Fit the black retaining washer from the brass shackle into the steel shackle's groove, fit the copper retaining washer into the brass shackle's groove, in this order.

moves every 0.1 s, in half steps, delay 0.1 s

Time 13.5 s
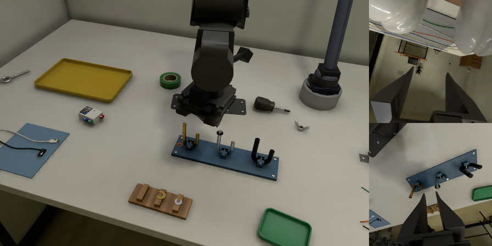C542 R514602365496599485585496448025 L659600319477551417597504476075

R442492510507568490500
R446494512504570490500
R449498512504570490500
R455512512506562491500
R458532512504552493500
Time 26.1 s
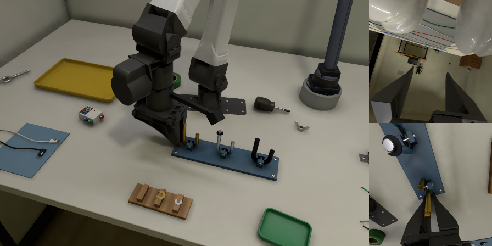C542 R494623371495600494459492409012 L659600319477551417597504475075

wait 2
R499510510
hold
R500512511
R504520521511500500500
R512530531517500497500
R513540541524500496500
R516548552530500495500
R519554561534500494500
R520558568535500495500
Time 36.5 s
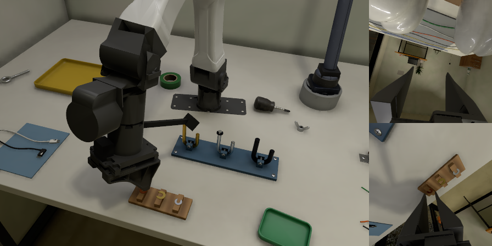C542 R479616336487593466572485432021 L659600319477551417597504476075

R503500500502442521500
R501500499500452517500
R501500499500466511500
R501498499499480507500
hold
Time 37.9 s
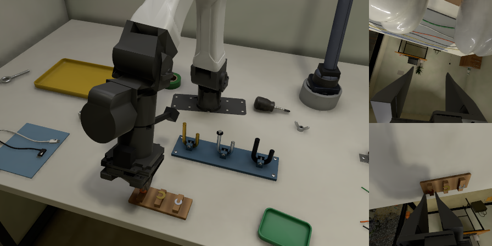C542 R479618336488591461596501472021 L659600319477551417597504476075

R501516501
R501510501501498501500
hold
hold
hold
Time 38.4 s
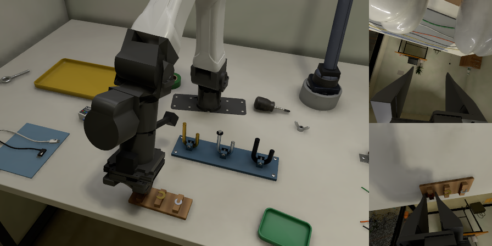C542 R479620336488591461597502474021 L659600319477551417597504476075

R501504501500500500497
hold
R503504500500498500497
hold
R501502499500500500497
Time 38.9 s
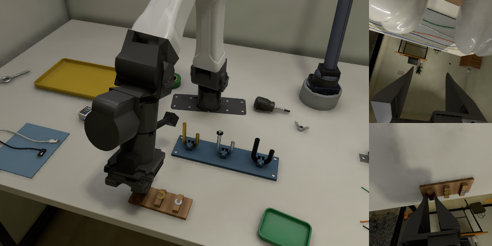C542 R479620336488591461596501474015 L659600319477551417597504476075

hold
R500502500500500500497
hold
hold
R503502500500498500497
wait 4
R506484503500496500500
R511466511500492500500
R526462531499482501500
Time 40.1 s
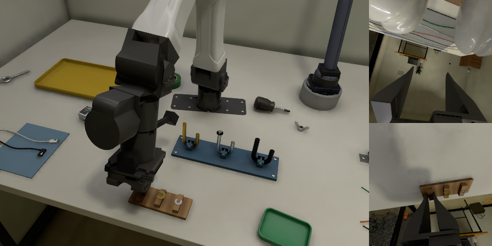C542 R480619336489592461597501475013 L659600319477551417597504476075

R540470551499472501500
R550478563500464503500
R554480570501462501500
R556480569501462501500
R556482569501462501500
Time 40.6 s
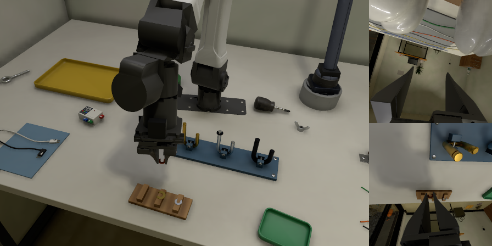C542 R490612349497591460600503499013 L659600319477551417597504476075

R552486565501464501500
R546488559500468500500
R534490545500476500500
R524492532499484501500
R514496517
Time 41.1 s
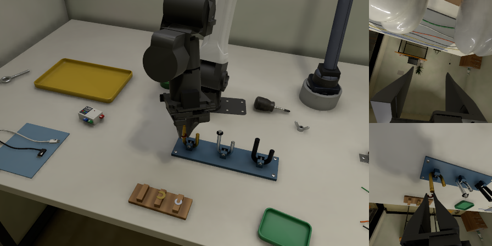C542 R499609362506592461597503523013 L659600319477551417597504476075

R507500510500496500500
R503502503
hold
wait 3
R500500508501500499493
R499498516501500499493
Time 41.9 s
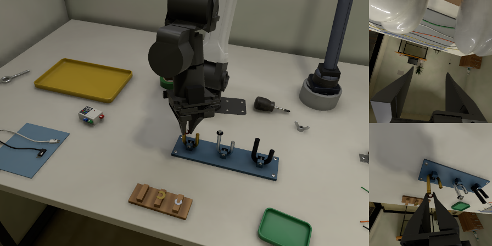C542 R501608364507592461597504526013 L659600319477551417597504476075

R499498516500500500494
R497498514500500500500
R499502513503500500500
R500504514504500499500
R500502511
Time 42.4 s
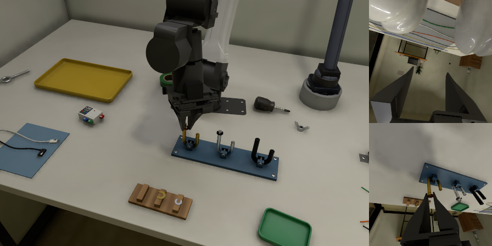C542 R500607367506592461597504525013 L659600319477551417597504476075

R500498508503500500500
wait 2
R500496506
hold
R501496507
hold
R504500510
R504504513504500499500
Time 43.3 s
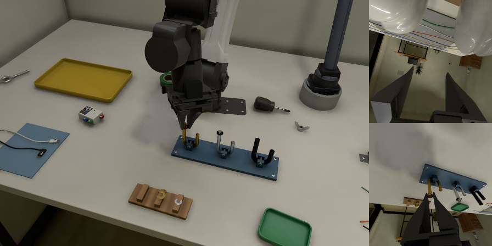C542 R500607367506592462597504526013 L659600319477551417597504476075

R503506517
R503506517506500497500
R503506517
R504506518506502497500
R504506518
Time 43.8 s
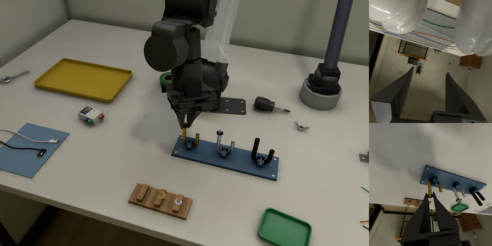C542 R500607368506592462597504526013 L659600319477551417597504476075

R504506518507500499500
R506506523
R505508527510502498500
hold
hold
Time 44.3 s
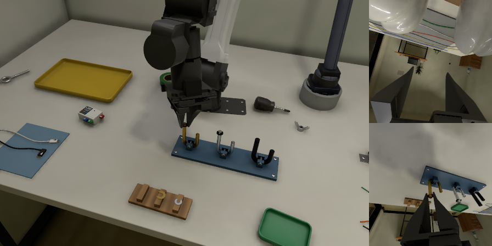C542 R499607369506592461597505525013 L659600319477551417597504476075

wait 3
R502508518508504497513
R500506511506504497500
R500504506504504499500
R503498503501502499500
R500482503500500500500
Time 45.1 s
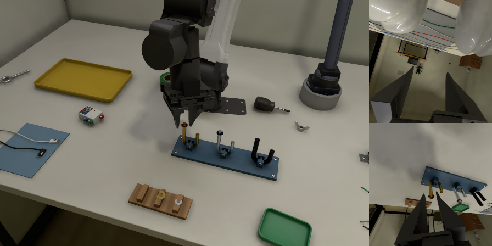C542 R499608369506592461597504524026 L659600319477551417597504476075

R500464503499500501500
R501446507496500501500
R504438516492498500500
R509434528490498499500
R510434535490498499500
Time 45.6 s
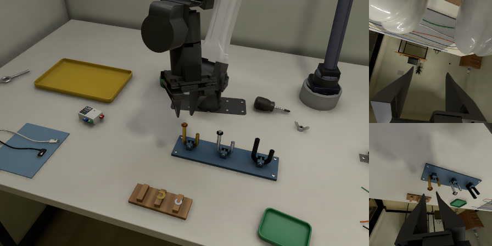C542 R499599370506591459597505524026 L659600319477551417597504476075

R510446532490500499500
R510462524493500499500
R507478513
R503488506497500500500
hold
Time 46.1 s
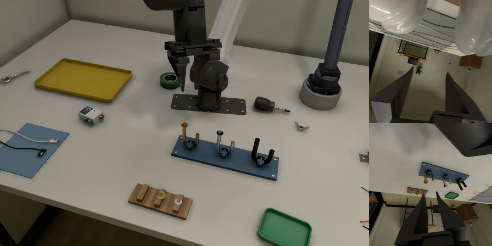C542 R501588377507589454597505525026 L659600319477551417597504476075

hold
hold
hold
hold
hold
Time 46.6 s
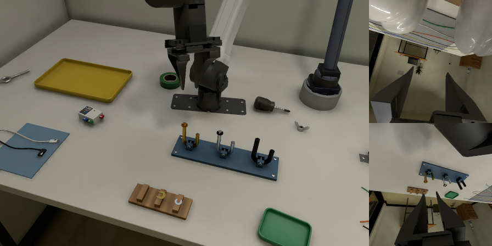C542 R501588377507588454597505524026 L659600319477551417597504476075

hold
hold
hold
hold
hold
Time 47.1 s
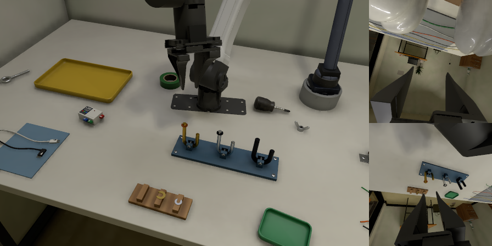C542 R501588377507588454597505524026 L659600319477551417597504476075

done
